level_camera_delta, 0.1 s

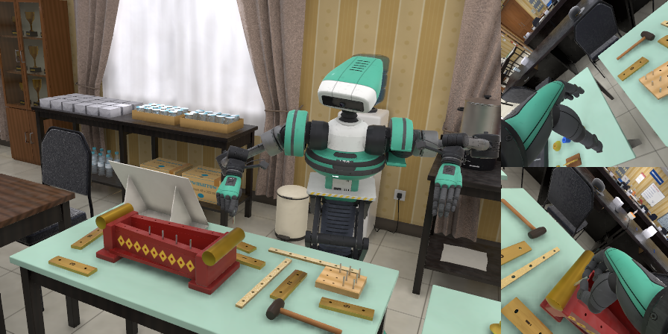R -37 646 1458, 1 100 -5, -23 -5 -97, 0, tips 18 36 106, 19 53 108, 7 45 64, -10 41 58, -22 41 52. L 622 546 1369, 0 100 0, 43 0 90, 96, tips 15 12 123, 21 -106 124, 4 -106 125, -13 -107 122, -28 -104 102. Base. Camera 867, 1 30 95, 100 -4 0

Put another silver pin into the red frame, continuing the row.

R445494507501505501500t501503498i501497498m500500500r501499501l501500500 L500500500500500500500 B500500500
